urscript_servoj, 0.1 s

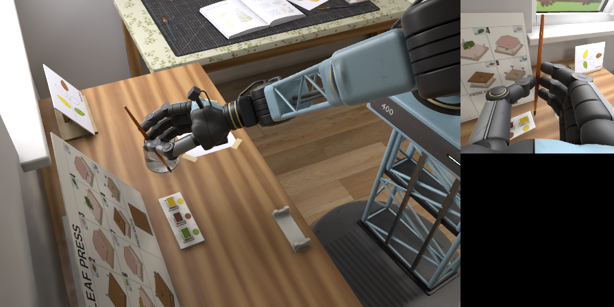R joints -32 57 -58 139 -2 -59 140, 673 -263 192, 81 -46 -36, -50 -87 0, 4, tips 0 -14 176, 30 14 178, 0 13 178, -30 13 178. Torso joints 522. Camera 925 460 910, -37 -60 -71, -85 52 1
servoj([-0.5584, 0.9934, -1.0151, 2.4274, -0.0334, -1.0279, 2.4382])
rq_move(249)
set_thumb([0.000, -0.014, 0.176])
set_index([0.030, 0.014, 0.178])
set_middle([0.000, 0.013, 0.178])
set_ring([-0.030, 0.013, 0.178])
set_torso([0.522])

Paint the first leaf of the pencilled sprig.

servoj([-0.6540, 1.0008, -0.9752, 2.4129, 0.0409, -0.9518, 2.4248])
rq_move(255)
set_thumb([0.000, -0.004, 0.171])
set_index([0.030, 0.009, 0.176])
set_middle([0.000, 0.007, 0.175])
set_ring([-0.030, 0.008, 0.175])
